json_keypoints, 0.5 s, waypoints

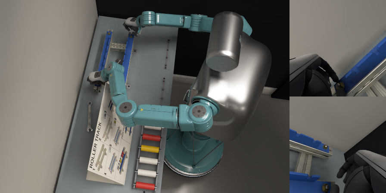R 593 -214 898, 0 0 -100, 97 -26 0, 8, tips 17 30 106, 18 64 108, 7 43 74. L 614 147 859, -1 4 -100, -94 -33 -1, 8, tips 18 -30 106, 18 -63 108, 6 -43 67. Base. Camera 110 751 2365, 15 -39 -91, -90 -43 4
{"right": {"points": [593.1, -214.1, 1018.4, 579.0, -210.2, 898.5, 606.3, -217.6, 898.3], "thumb": [17.3, 30.2, 106.4], "index": [18.2, 63.7, 107.5], "middle": [6.6, 43.2, 73.7]}, "left": {"points": [615.1, 142.3, 979.1, 600.9, 142.2, 859.1, 627.6, 151.5, 859.3], "thumb": [17.6, -29.7, 106.1], "index": [17.8, -62.8, 107.7], "middle": [6.4, -43.1, 67.5]}, "base": [0.0, 0.0, 0.000]}

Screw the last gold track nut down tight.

{"right": {"points": [593.1, -214.2, 1018.4, 579.2, -210.4, 898.4, 606.2, -217.7, 898.3], "thumb": [16.5, 30.1, 106.6], "index": [18.3, 63.0, 107.7], "middle": [6.6, 43.2, 73.8]}, "left": {"points": [612.4, 146.1, 979.4, 602.6, 136.7, 859.3, 622.4, 156.6, 859.4], "thumb": [17.7, -30.2, 106.0], "index": [17.7, -62.9, 107.7], "middle": [6.4, -43.1, 73.5]}, "base": [0.2, 0.0, 0.000]}
